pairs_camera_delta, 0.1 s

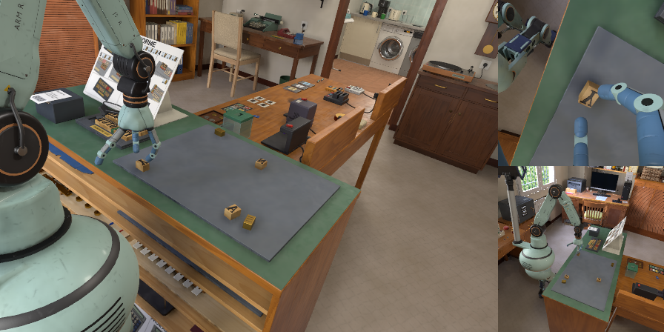R -312 -33 922, -14 85 51, 63 -32 71, 101, tips 0 -111 126, 28 16 146, -28 16 147. Base. Camera 1412, 14 -85 -51

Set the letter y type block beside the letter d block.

position x=-1 y=+8 z=+5 rotation rx=+0.1 ry=-0.4 rz=-0.3 grip=+1 thumb thumb_x=+0 thumb_y=+0 thumb_z=+0 index index_x=+1 index_y=+0 index_z=+0 middle middle_x=+0 middle_y=+0 middle_z=+0
